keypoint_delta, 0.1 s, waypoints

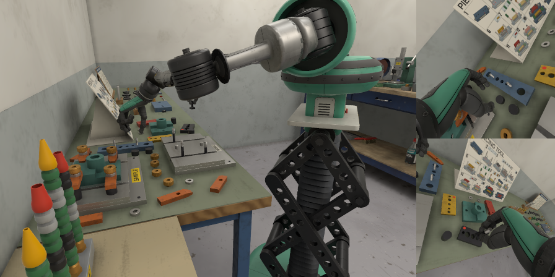R -76 232 1179, -8 100 3, -97 -8 23, 1, tips 15 38 124, 24 53 125, 6 55 125, -10 42 61, -22 40 55. L -277 278 899, -5 100 0, 98 5 -19, 38, tips 15 -20 124, 24 -73 125, 7 -74 125, -10 -40 66, -21 -39 59. Base. Camera 381, 0 33 94, 100 1 0

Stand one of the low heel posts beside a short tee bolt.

R520500453498500501506501499t500503499i499498500m501499500r500500500l500500500 L493529497505501500496501501t500500500m500500500r500500500l500500500 B500500500
